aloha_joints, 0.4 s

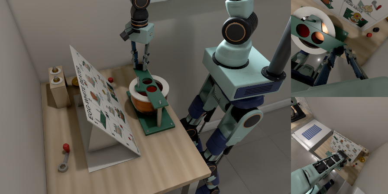R joints 48 16 40 124 -15 45 131, 400 -84 170, 0 0 -100, 76 -65 0, 32. Torso joints 422. Base. Camera 574 720 758, -17 -70 -69, -97 24 0
[0.839, 0.282, 0.690, 2.157, -0.255, 0.781, 2.290, 0.23, 0.422, 0.000, 0.000, 0.000]

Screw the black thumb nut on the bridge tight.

[0.953, 0.312, 0.824, 2.158, -0.324, 0.794, 1.777, 0.23, 0.422, 0.000, 0.000, 0.000]
